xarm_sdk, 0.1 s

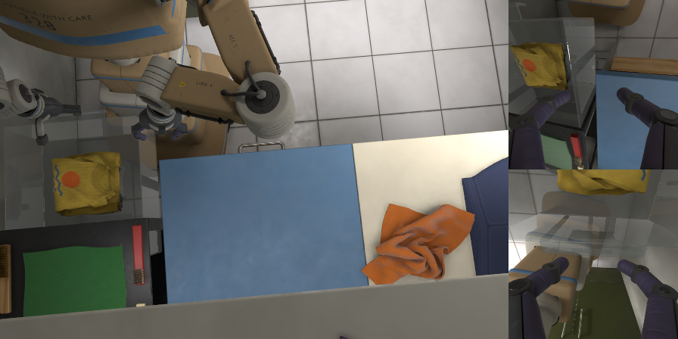R 237 -106 921, -13 -2 -99, 17 -98 0, 60, tips 0 -38 146, 0 38 146. L 281 156 956, 18 -23 -95, -16 95 -26, 57, tips 0 37 146, 0 -37 146. Base. Camera 474 405 1972, -12 -1 -99, -7 100 0
right.set_servo_cartesian([236.7, -105.7, 921.0, -180.0, 7.3, 10.0])
right.set_gripper_position(405)
right.move_thumb(0.0, -38.5, 146.2)
right.move_index(0.0, 38.1, 146.4)
left.set_servo_cartesian([281.5, 156.4, 956.5, -164.5, 7.7, -168.2])
left.set_gripper_position(387)
left.move_thumb(0.0, 37.4, 146.1)
left.move_index(0.0, -36.6, 146.5)
base.move(0.0, 0.0, 0.0)

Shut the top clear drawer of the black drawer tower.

right.set_servo_cartesian([207.9, -111.3, 898.8, -180.0, 10.1, 9.9])
right.set_gripper_position(408)
right.move_thumb(0.0, -38.7, 146.2)
right.move_index(0.0, 38.4, 146.4)
left.set_servo_cartesian([281.5, 156.3, 956.4, -164.5, 7.7, -168.2])
left.set_gripper_position(388)
left.move_thumb(0.0, 37.7, 146.2)
left.move_index(0.0, -36.9, 146.5)
